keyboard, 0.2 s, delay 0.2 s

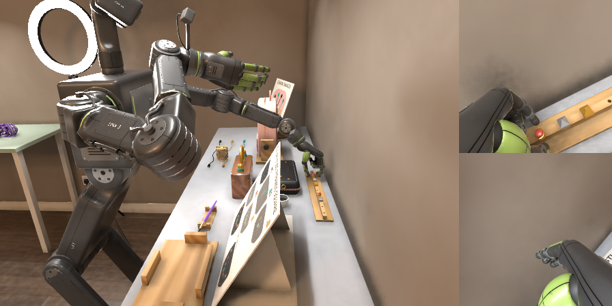R 43 68 852, 56 2 83, 76 38 -53, 96, tips 15 -12 123, 21 106 124, 4 106 125, -13 107 122, -28 104 102. L 317 544 1163, -2 97 -26, -99 1 12, 15, tips 15 -26 125, 15 -69 125, 7 -43 74, -10 -40 66, -21 -39 60. Base. Camera 577, -2 35 94, 100 5 0

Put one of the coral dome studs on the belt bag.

L> x13 thumb 0 -4 0 index 0 4 0
